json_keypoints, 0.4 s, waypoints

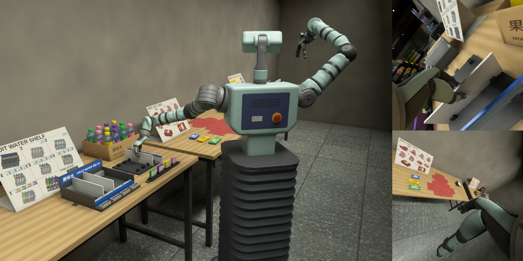R 382 -410 611, 0 0 -100, 100 0 0, 81, tips 13 -10 103, 18 89 104, 3 90 105. L 378 578 53, 0 0 -100, 77 -64 1, 0, tips 13 -34 105, 17 -46 105, 3 -46 106. Base. Camera -1418 581 759, 94 -18 -30, -19 -98 0
{"right": {"points": [382.1, -410.2, 731.5, 332.1, -410.0, 611.4, 432.7, -409.9, 611.6], "thumb": [12.6, -10.4, 103.3], "index": [17.8, 89.0, 104.3], "middle": [3.4, 89.6, 105.3]}, "left": {"points": [377.7, 578.9, 173.2, 385.9, 572.0, 53.2, 370.6, 584.9, 53.1], "thumb": [13.2, -34.1, 104.7], "index": [17.2, -45.7, 105.5], "middle": [2.9, -45.7, 106.0]}, "base": [0.0, 0.0, 0.000]}

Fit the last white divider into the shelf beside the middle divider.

{"right": {"points": [382.6, -409.6, 731.6, 332.2, -409.5, 611.7, 432.8, -409.5, 611.5], "thumb": [12.6, -10.3, 103.3]}, "left": {"points": [373.4, 579.3, 198.2, 381.0, 573.0, 78.2, 365.7, 585.8, 78.2], "thumb": [15.8, -50.1, 98.6], "index": [17.1, -38.3, 102.2], "middle": [3.8, -39.3, 102.9]}, "base": [0.0, -0.5, -0.001]}
